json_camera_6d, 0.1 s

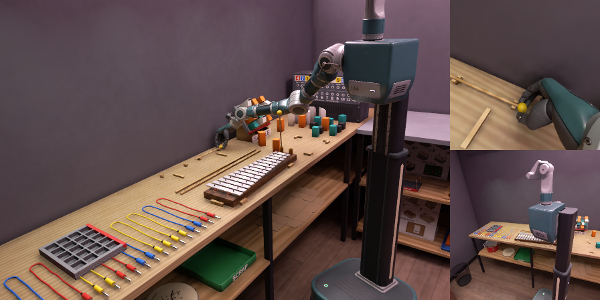R -22 -20 1988, -15 99 6, -78 -16 61, 18, tips 15 29 125, 24 62 125, 6 61 126, -10 40 65, -21 39 59. Base. Camera 670, -6 -94 -34
{"arm": {"position": [-0.022, -0.020, 1.988], "rotation": [-0.607, -0.042, -0.793, -0.780, -0.157, 0.606], "gripper": 0.018, "thumb": [0.015, 0.029, 0.125], "index": [0.024, 0.062, 0.125], "middle": [0.006, 0.061, 0.126], "ring": [-0.010, 0.040, 0.065], "little": [-0.021, 0.039, 0.059]}, "base": [0.000, 0.000, 0.000]}

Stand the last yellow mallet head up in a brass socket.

{"arm": {"position": [-0.022, -0.020, 1.988], "rotation": [-0.607, -0.042, -0.793, -0.780, -0.157, 0.606], "gripper": 0.002, "thumb": [0.016, 0.039, 0.123], "index": [0.024, 0.058, 0.124], "middle": [0.006, 0.058, 0.125], "ring": [-0.010, 0.040, 0.063], "little": [-0.020, 0.039, 0.056]}, "base": [0.000, 0.000, 0.000]}
